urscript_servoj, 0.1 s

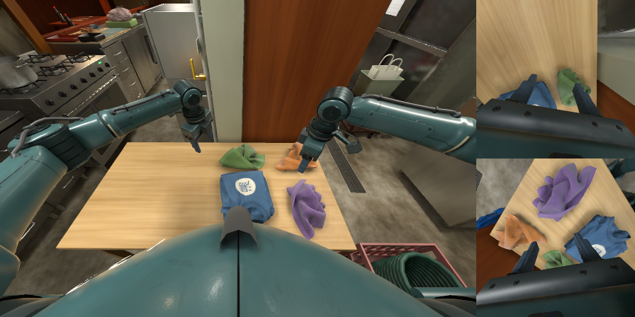R joints 80 52 -85 111 79 -89 2, 444 -219 1015, 8 -3 -100, -83 55 -8, 70. L joints 74 28 -77 80 71 -86 -67, 561 134 988, 14 -3 -99, 88 -45 14, 72. Torso joints 483. Base. Head 0 49. Camera 107 0 1408, 66 0 -75, 0 -100 0
servoj([1.3981, 0.8991, -1.4751, 1.9317, 1.3746, -1.5597, 0.0355]) # right
rq_move(94) # right
servoj([1.2987, 0.4891, -1.3518, 1.3922, 1.2326, -1.4979, -1.1671]) # left
rq_move(89) # left
set_torso([0.483])
set_base([0.000, 0.000, 0.0000])
set_head([0.0013, 0.8511])

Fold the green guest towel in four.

servoj([1.4081, 0.8697, -1.4940, 1.8897, 1.3574, -1.5322, -0.1035]) # right
rq_move(103) # right
servoj([1.2960, 0.4728, -1.3595, 1.3723, 1.2094, -1.4579, -1.2276]) # left
set_base([0.000, 0.000, 0.0001])
set_head([0.0024, 0.8509])
